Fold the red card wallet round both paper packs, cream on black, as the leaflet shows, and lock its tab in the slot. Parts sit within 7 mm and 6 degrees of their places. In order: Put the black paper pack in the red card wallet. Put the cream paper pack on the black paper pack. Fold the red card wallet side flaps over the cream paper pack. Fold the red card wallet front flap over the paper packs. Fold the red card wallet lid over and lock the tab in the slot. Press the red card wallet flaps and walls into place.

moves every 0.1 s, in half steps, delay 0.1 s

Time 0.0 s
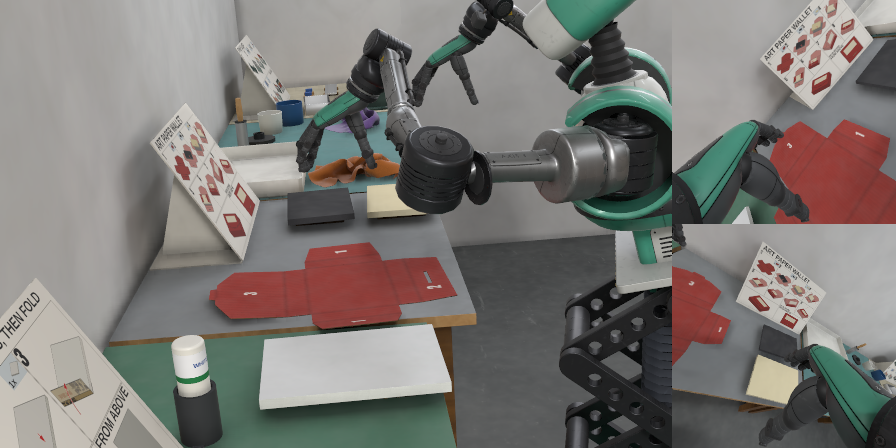C519 R549590704501600500404501529096t515488623i521606624m504606625r487607622l472604602e631585740 L493597626500600500596501472096t515512623i521394624m504394625r487393622l472396602e526581539

hold
Lm500502500
Li498500500m500519499r500511501l500502501
Li496500500m500544485r500542494l502524507
Li495500500m501555462r502564467l506554496
Lm502542456r503552448l507562468
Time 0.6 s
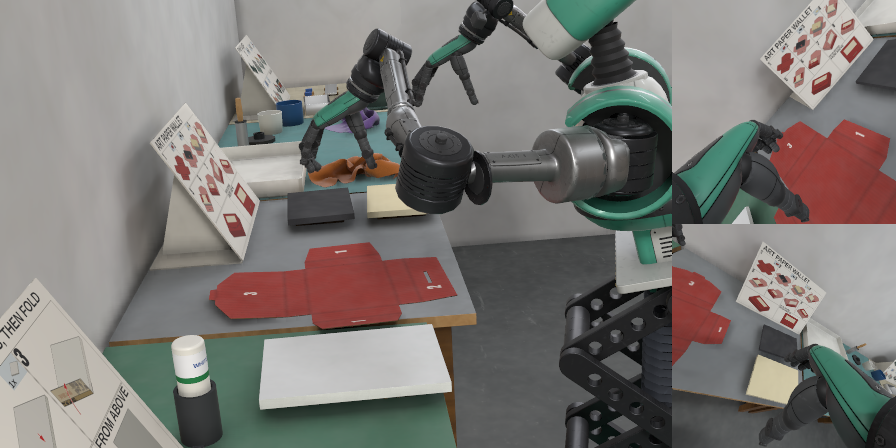C519 R549590704501600500404501529096t515488623i521606624m504606625r487607622l472604602e631585740 L493597626499600500596501472086t515512623i518395624m504427618r487422620l473410608e526581539

Li498500500m502518468r502524456l504538454
Ll501511465
Lm501501494r500500495l500499484
Lm500500496r500499495l501500494
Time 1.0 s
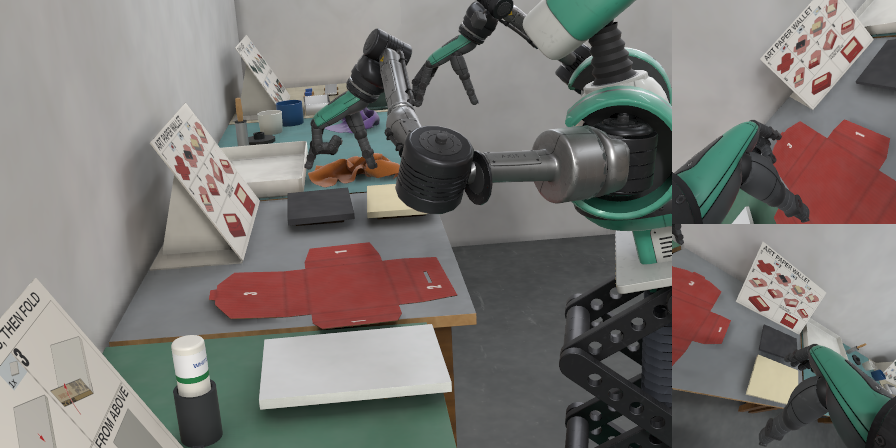C519 R549590704501600500404501529096t515488623i521606624m504606625r487607622l472604602e631585740 L493597626499600500596501472072t515512623i516395624m506456578r490460571l478461564e526581539

Rm500498500
Ri498500500m500481499r500489501l500498501 Lr500500498
Ri496500500m500456485r500458494l502476507 Lr500500499
Ri495500500m502444462r502436467l506446496
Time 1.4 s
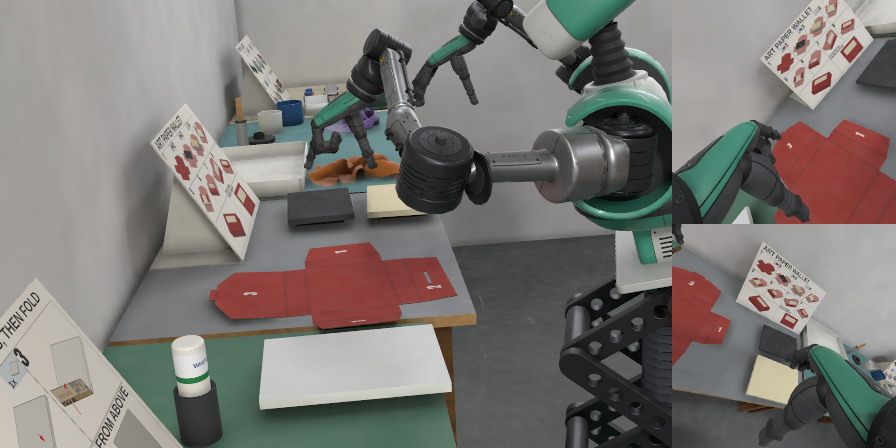C519 R549590704501600500404501529096t515488623i520606624m504595625r487600622l472603603e631585740 L493597626499600500596501472072t515512623i515394624m506456575r490460567l479461560e526581539

Rm502458456r503449447l507439468
Ri498500500m502482468r502476456l504462454
Rl502488463
Rm500499494l500500483
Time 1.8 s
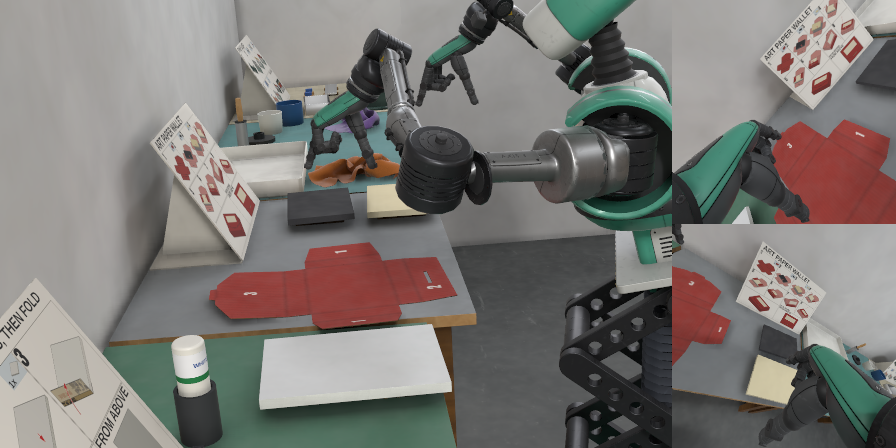C519 R549590704501600500404501529071t515488623i516604624m506544580r490540572l478538570e631585740 L493597626499600500596501472072t515512623i515394624m506456575r490460566l479461560e526581539

Rm500500496r500501495l501500494
Rr500500498 B500497501
Rr500500498 B500489502
R501500501r500500499 B500478504
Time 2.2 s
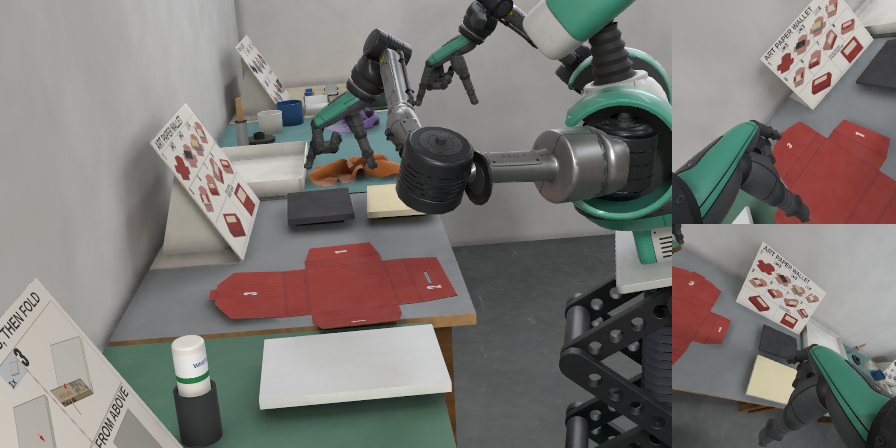C519 R549589704501600500404501528072t515488623i516605624m506544575r490540568l479539560e631585741 L493597626500600501596501472072t515512623i515394624m506456575r490460566l479461560e527581539

B499467506
L503498508 B499458508
B499450510
Rr500500499 B500444511
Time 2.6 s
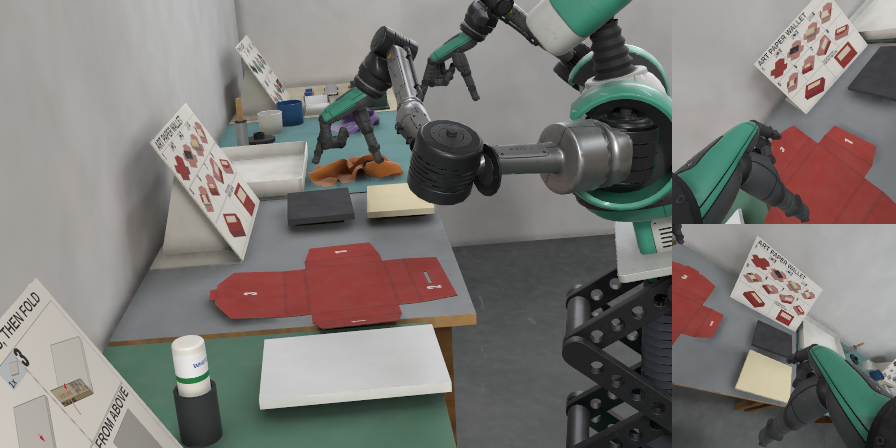C519 R552590716501600500404501527072t515488623i516605624m506544575r490540567l479539559e632585752 L497597637500600501596501473072t515512623i515394624m506456575r490460566l479461560e531581549

B500439512
B500438512
B500439512
B500443511
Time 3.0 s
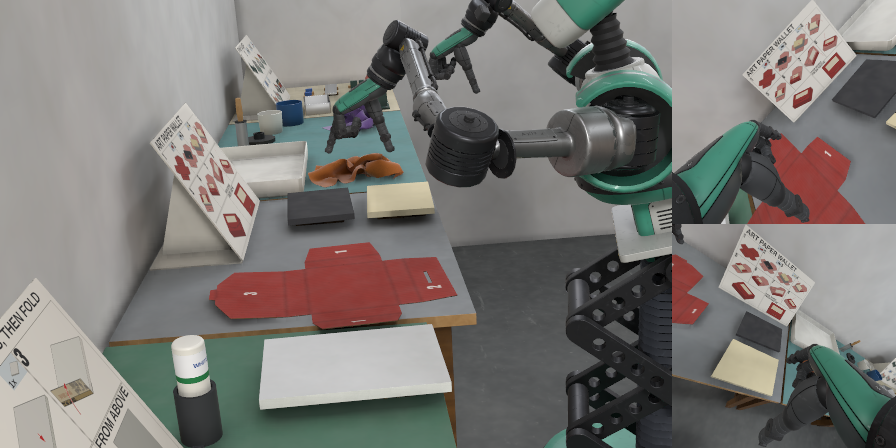C519 R555590737501600500403501524072t515488623i516605624m506544575r490540566l479539559e634585775 L503597656500600500597501477072t515512623i515394624m506456575r490460566l479461560e540581569

B499448510
B499456508
B499465507
B500476505
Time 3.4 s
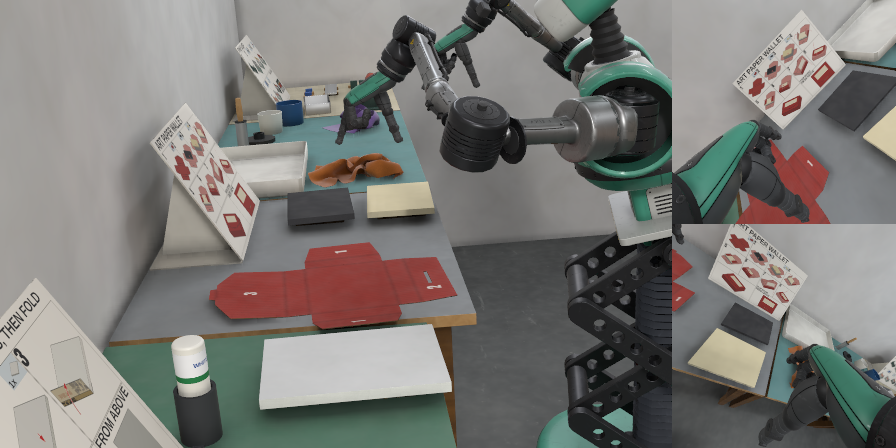C519 R558590753501600500402501521072t515488623i516605624m506544575r490540566l479539559e636585795 L507597670499600500598501479072t515512623i515394624m506456575r490460566l479461560e547581586

B500487503
hold
hold
hold
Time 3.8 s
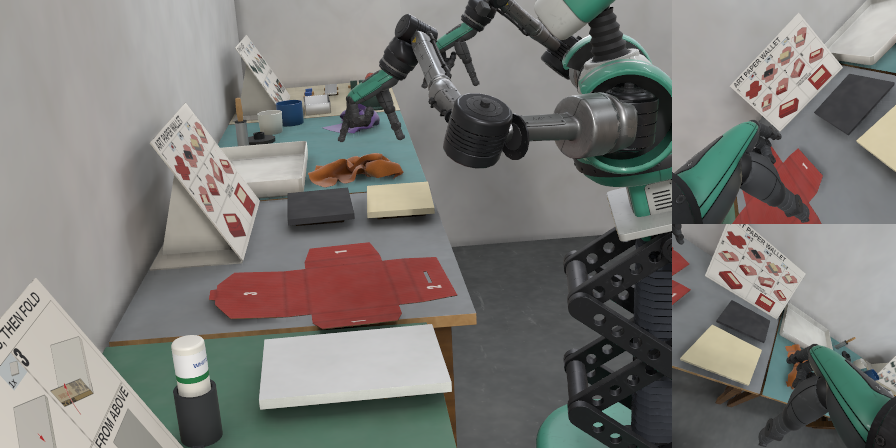C519 R558590758501600500402501520072t515488623i516605624m506544575r490540566l479539559e636585801 L508597675499600500598501480072t515512623i515394624m506456575r490460566l479461560e549581592

hold
hold
hold
hold
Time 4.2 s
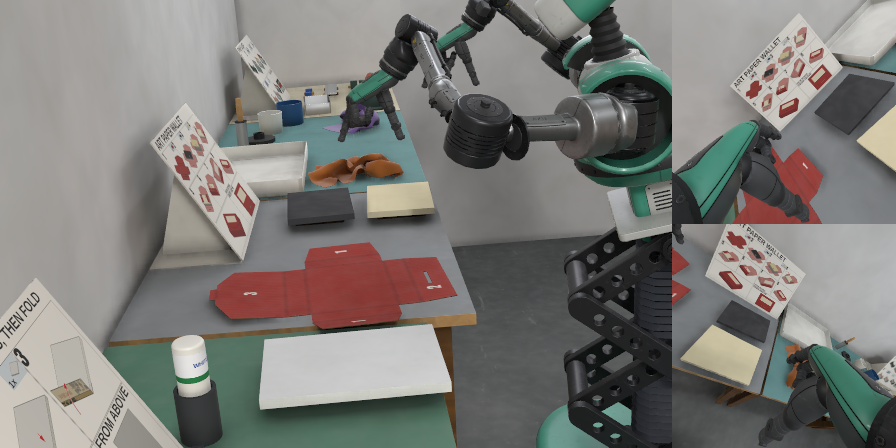C519 R558590758501600500402501520072t515488623i516605624m506544575r490540566l479539559e636585801 L508597675499600500598501480072t515512623i515394624m506456575r490460566l479461560e549581592

hold
R499500499
R494500494494498500500
R487502485487496499500
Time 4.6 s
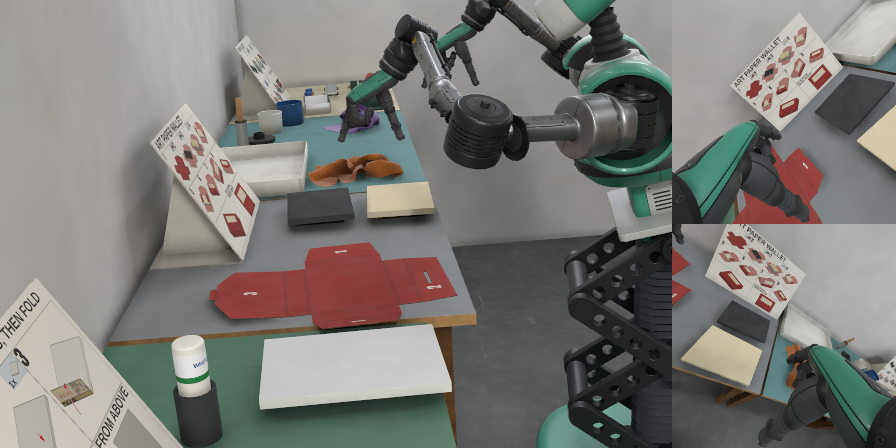C519 R558590757501600500402501520072t515488623i516605624m506544575r490540566l479539559e635585801 L508597675499600500598501480072t515512623i515394624m506456575r490460566l479461560e549581592

R476504474477494498500
R467506462469492498500
R458504454458490498500
R451502444448490497500e475514498
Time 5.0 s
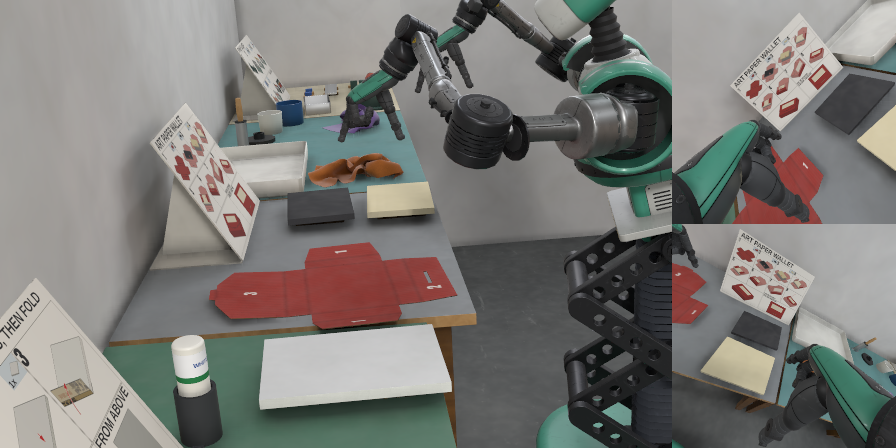C519 R554590752502599486401504516072t515488623i516605624m506544575r490540566l479539559e632587801 L508597675499600500598501480072t515512623i515394624m506456575r490460566l479461560e549581592

R441498437439492494500e467514496
R431490433431494494500e457518492
R423482433421498493500e456526491
R411476439412504490500e456532488
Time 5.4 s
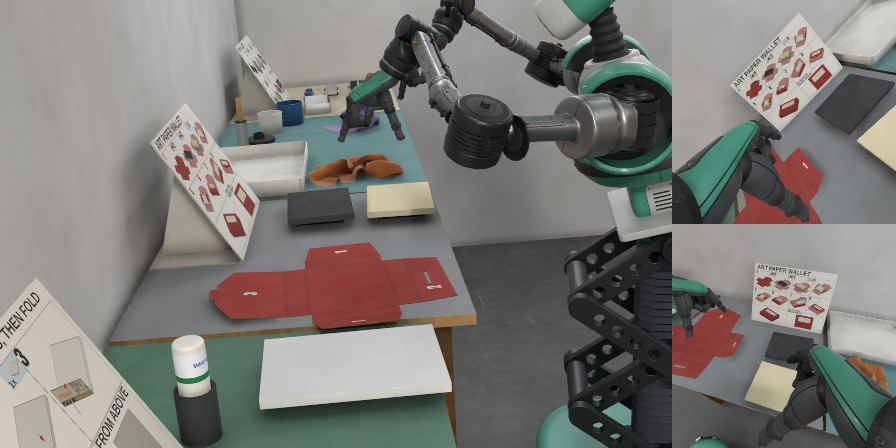C519 R540589737508582443401514506072t515488623i516605624m506544575r490540566l479539559e625590800 L508597675499600500598501480072t515512623i515394624m506456575r490460566l479461560e549581592

R397474451405512486500e452536484
R382472466398520482500e449540478
R365480489394528478500e447546474
R348494517391538472500e449548470
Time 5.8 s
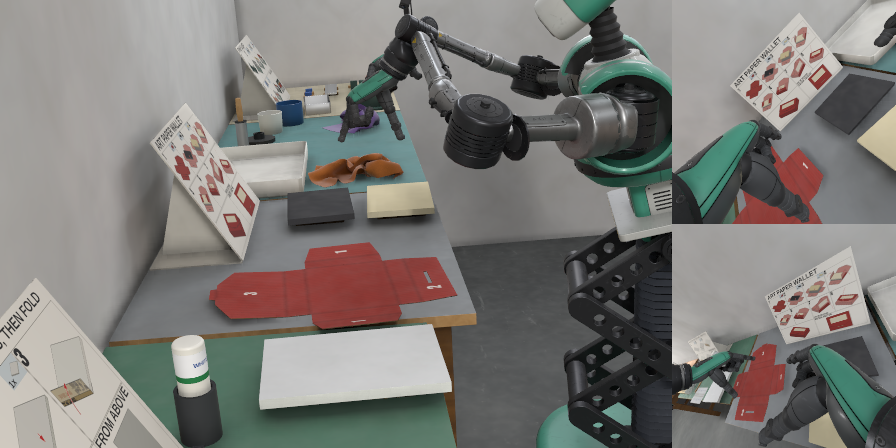C519 R522583727508538408403525502072t515488623i515605624m506544575r490540566l479539559e614597796 L508597675499600500598501480072t515512623i515394624m506456575r490460566l479461560e549581592

R338510541389548465500e450550465
R341512558388554458500e453546463
R357500564383552457500e454538461
R375482566378548454500e456524463
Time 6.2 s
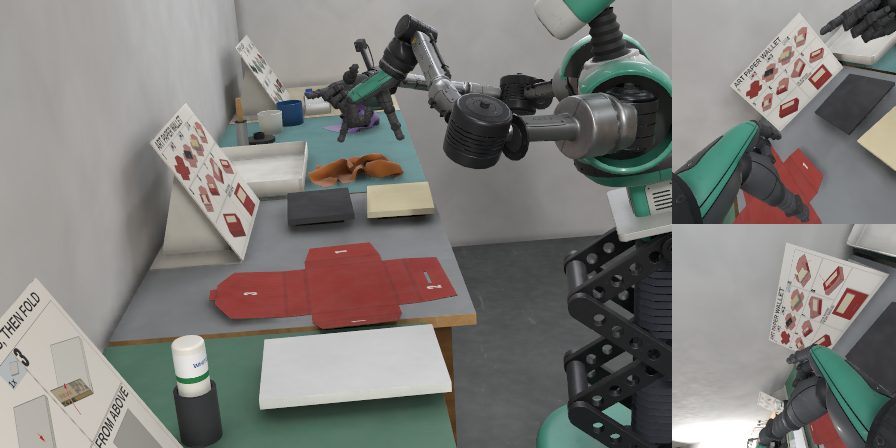C519 R487580735474459413414551501072t515488623i515605624m506544575r490540566l479539559e603606789 L508597675499600500598501480072t515512623i515394624m506456575r490460566l479461560e549580592

R393472564371542453500e456514465
R410474561363538451500
R424500555361534448500
R434526548355530446500
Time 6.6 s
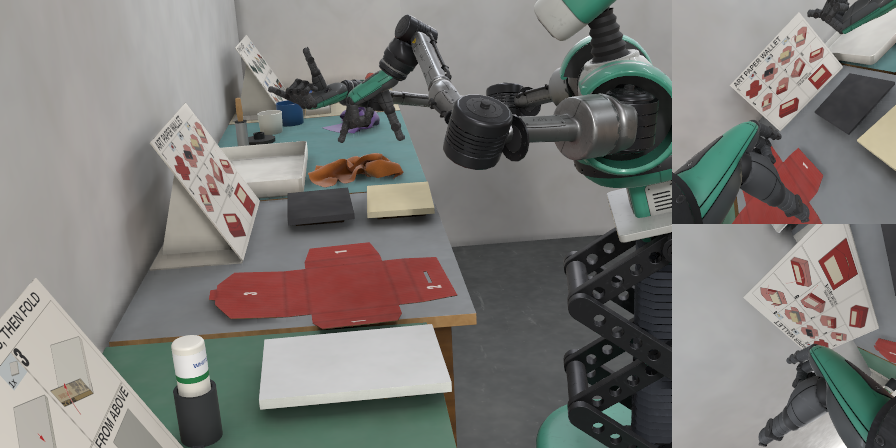C519 R467575749441424472428565475072t515488623i515606624m506544575r490540566l479539559e594610782 L508597675500600500598501480072t515512623i515394624m506456575r490460566l479461560e549581592

R447556532352524443500e457486461
R461564515352518446500e461476468
R475558503361512451500e469468478
R486544492371508458500e476464485
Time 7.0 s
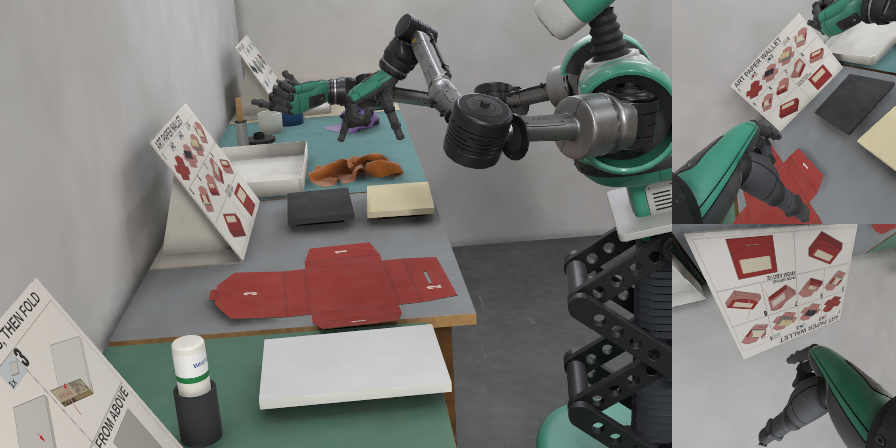C519 R454588760420473553441533427072t515488623i515606624m506544575r490540566l479539559e586607774 L508597675499600500598501480072t515512623i515394624m506456575r490460566l479461560e549580592

R493528482379506464500e481460490
R500516475385508466500e483458492
R505514474391510466500e486462495
R510514481398514462500e491464494
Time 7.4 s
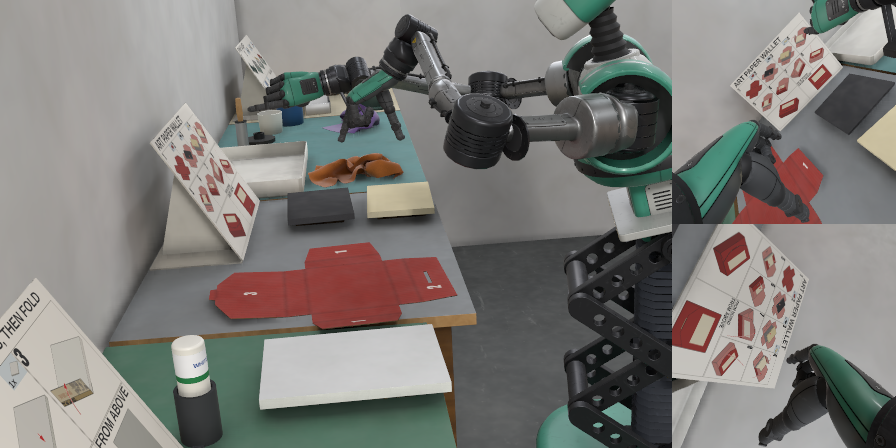C519 R453597756425540553437483424072t515488623i515606624m506544575r490540566l479539559e582600772 L508597675499600500598501480072t515512623i515394624m506456575r490460566l479461560e549581592

R516522501406520459500e493468496
R524532526417524453500e497474500
R535544553424528449500e500478506
R543552567433530446500e502480507
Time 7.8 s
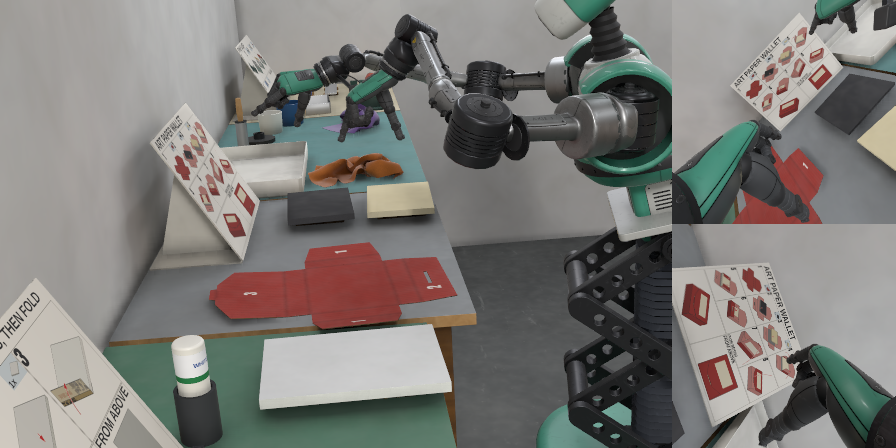C519 R457602756445579527422463449072t515488623i515606624m506544575r490540566l479539559e580594771 L508597675499600500598501480072t515512623i515394624m506456575r490460566l479461560e549580592

R551548569440528447500e504484507
R555542559447524451500e506488506
R554530547453520457500e504490504
R549520536458516465500e503490506
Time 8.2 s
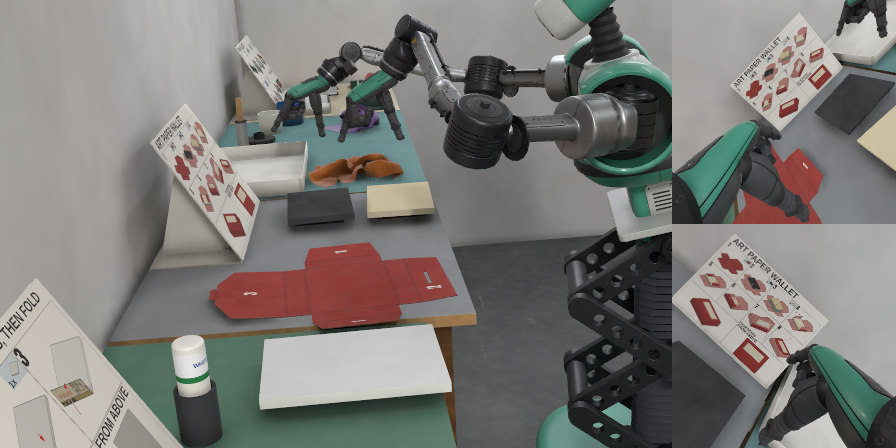C519 R468613767480598495404479480072t515488623i515606624m506544575r490540566l479539559e581591773 L508597675500600500598501480072t515512623i515394624m506456575r490460566l479461560e549581592

R541514526466512472500e503492506
R534508519473508479500
R526502511480504483500
R516500507487502490500
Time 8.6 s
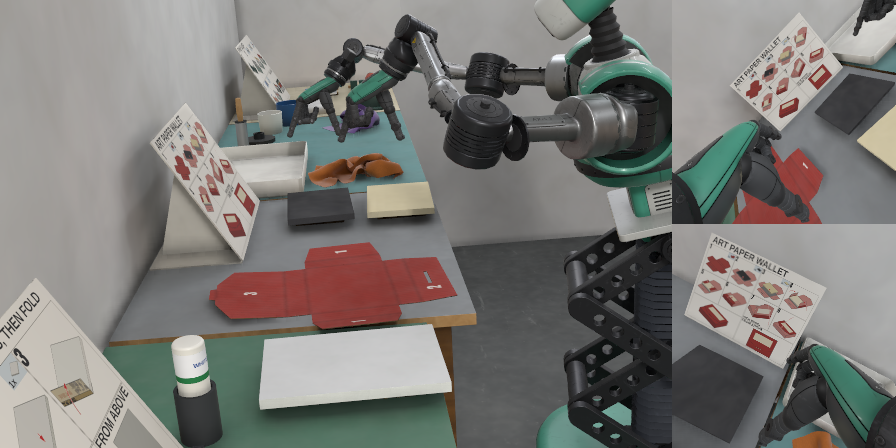C519 R478616772499595469400497493072t515488623i515606624m506544575r490540566l479539559e582590774 L508597675500600500598501480072t515512623i515394624m506456575r490460566l479461560e549581592

hold
hold
hold
R500504497 L494508506503498500500
R499510496 L485520513506496500500
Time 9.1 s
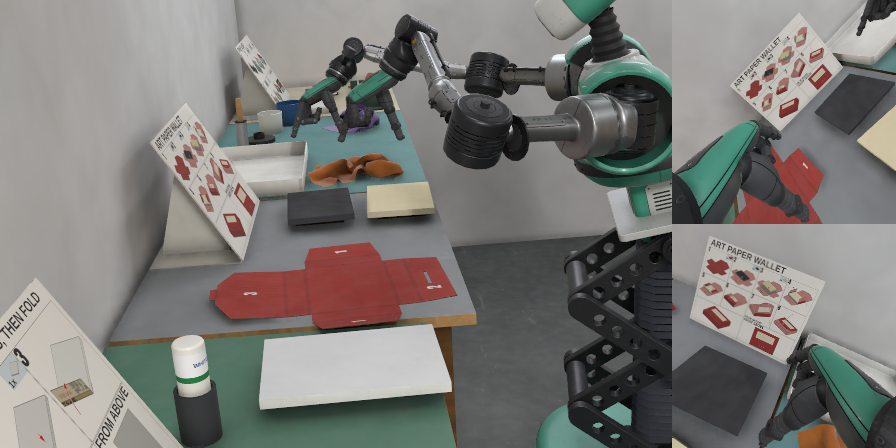C519 R480616773502594466400500494072t515488623i515606624m506544575r490540566l479539559e582589774 L508597675499600500598501480072t515512623i515394624m506456575r490460566l479461560e549581592

R497522494 L472542526508494500500
R493530493 L461558535514490500500
R491538492 L453570543517488500500
R491538489 L447574546518486501500
